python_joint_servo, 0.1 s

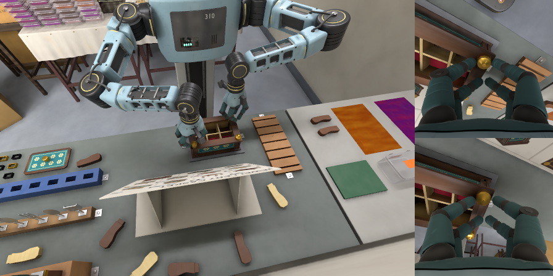R joints 67 32 -71 103 76 -103 140, 426 -97 94, -9 -2 -100, 31 -95 0, 26, tips 18 -21 130, 19 21 130, -19 10 127, -19 -9 127. L joints 97 37 -105 128 -98 80 -152, 352 88 94, 10 4 -99, -43 90 -1, 25, tips 18 21 130, 19 -20 130, -19 -9 127, -19 9 127. Torso joints 671. Base. Camera 840 -119 691, -56 11 -82, 20 98 -1
right.servo_j([1.166, 0.553, -1.245, 1.804, 1.331, -1.802, 2.440])
right.gripper.move(0.026)
right.move_thumb(0.018, -0.021, 0.130)
right.move_index(0.019, 0.021, 0.130)
right.move_middle(-0.019, 0.010, 0.127)
right.move_ring(-0.019, -0.009, 0.127)
left.servo_j([1.692, 0.639, -1.841, 2.234, -1.715, 1.395, -2.658])
left.gripper.move(0.025)
left.move_thumb(0.018, 0.021, 0.130)
left.move_index(0.019, -0.020, 0.130)
left.move_middle(-0.019, -0.009, 0.127)
left.move_ring(-0.019, 0.009, 0.127)
torso.move(0.671)
base.move(0.000, 0.000, 0.000)

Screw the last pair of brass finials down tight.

right.servo_j([1.165, 0.552, -1.245, 1.800, 1.331, -1.801, 2.439])
right.gripper.move(0.028)
right.move_thumb(0.018, -0.022, 0.130)
right.move_index(0.019, 0.022, 0.130)
right.move_middle(-0.019, 0.019, 0.130)
right.move_ring(-0.019, -0.019, 0.129)
left.servo_j([1.690, 0.638, -1.842, 2.230, -1.714, 1.394, -2.663])
left.gripper.move(0.027)
left.move_index(0.019, -0.022, 0.130)
left.move_middle(-0.019, -0.017, 0.129)
left.move_ring(-0.019, 0.018, 0.129)
